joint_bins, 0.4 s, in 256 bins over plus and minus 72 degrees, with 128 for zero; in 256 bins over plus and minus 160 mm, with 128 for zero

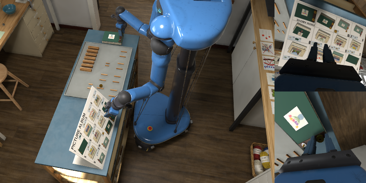R joints 35 0 103 0 -103 168, 372 -420 54, 0 0 -100, -39 -92 0, 32. L joints 49 -6 133 23 -106 -39, 371 423 210, 50 0 -87, 0 100 0, 22. Torso joints 802. Base. Camera 155 1089 1510, 3 -54 -84, -100 -6 1

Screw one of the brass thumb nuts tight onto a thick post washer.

128 128 128 128 128 95 86 128 128 128 128 128 128 60 128 128 128 128
